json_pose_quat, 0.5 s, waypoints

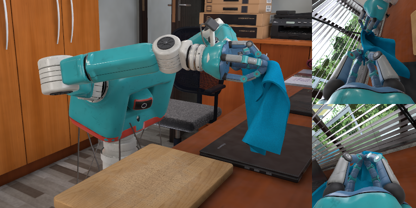R 726 -391 280, 99 17 -4, 1 -31 -95, 2, tips 0 -9 122, 6 0 121, 0 7 121, -9 0 122. L 638 -230 265, 59 -81 4, -77 -58 -26, 0, tips 0 5 123, 6 0 123, 0 -8 125, -6 0 126. Camera 952 -1126 399, -54 80 -27, 83 56 0
{"right": {"position": [0.726, -0.391, 0.280], "rotation": [0.452, -0.616, 0.374, -0.525], "gripper": 0.002, "thumb": [0.000, -0.009, 0.122], "index": [0.006, 0.000, 0.121], "middle": [0.000, 0.007, 0.121], "ring": [-0.009, 0.000, 0.122]}, "left": {"position": [0.638, -0.230, 0.265], "rotation": [0.241, 0.571, -0.391, 0.681], "gripper": 0.000, "thumb": [0.000, 0.005, 0.123], "index": [0.006, 0.000, 0.123], "middle": [0.000, -0.008, 0.125], "ring": [-0.006, 0.000, 0.126]}}

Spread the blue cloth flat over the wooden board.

{"right": {"position": [0.765, -0.374, 0.260], "rotation": [0.378, -0.690, 0.268, -0.556], "gripper": 0.000, "thumb": [0.000, 0.021, 0.096], "index": [-0.031, 0.000, 0.080], "middle": [0.000, -0.031, 0.080], "ring": [0.031, 0.000, 0.079]}, "left": {"position": [0.655, -0.221, 0.282], "rotation": [0.154, 0.517, -0.427, 0.726], "thumb": [0.000, -0.028, 0.092], "index": [-0.035, 0.000, 0.075], "middle": [0.000, 0.036, 0.073], "ring": [0.040, 0.000, 0.071]}}
